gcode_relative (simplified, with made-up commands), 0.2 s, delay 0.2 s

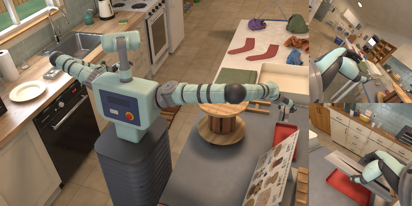R 387 -718 227, 38 6 -92, 10 -99 -2, 39, tips 15 13 105, 18 65 105, 4 65 105. L 380 248 318, 7 -100 0, -100 -7 0, 51, tips 13 -8 104, 18 -71 105, 3 -71 105. Base. Camera -930 -770 1234, 67 44 -60, 48 -87 -11

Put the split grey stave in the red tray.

T1 G91 G1 X-3.5 Y-5.9 Z-39.4 A0.0 B0.0 C0.0 S24.9
T1 M100 (thumb) -1.3 0.6 0.2
T2 G91 G1 X-0.2 Y-0.3 Z0.3 A0.0 B0.0 C0.0 S50.3
